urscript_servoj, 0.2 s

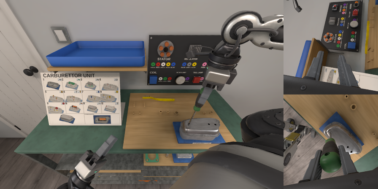R joints 57 116 -41 137 -67 92 0, 223 -379 282, 1 0 -100, 46 -89 0, 32. L joints 62 30 -125 104 -106 -58 -127, 330 -56 141, 30 -91 30, 32 -20 -93, 30. Torso joints 481. Base. Head -33 40. Camera 111 -47 524, 64 -42 -64, -54 -84 0
servoj([0.9938, 2.0277, -0.7133, 2.3952, -1.1705, 1.6015, 0.0066]) # right
rq_move(180) # right
servoj([1.0836, 0.5267, -2.1880, 1.8070, -1.8490, -1.0174, -2.2150]) # left
rq_move(186) # left
set_torso([0.481])
set_base([0.000, 0.000, 0.0000])
set_head([-0.5751, 0.6979])

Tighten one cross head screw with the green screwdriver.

servoj([1.0584, 2.0089, -0.7563, 2.3996, -1.1842, 1.6271, -0.5025]) # right
rq_move(203) # right
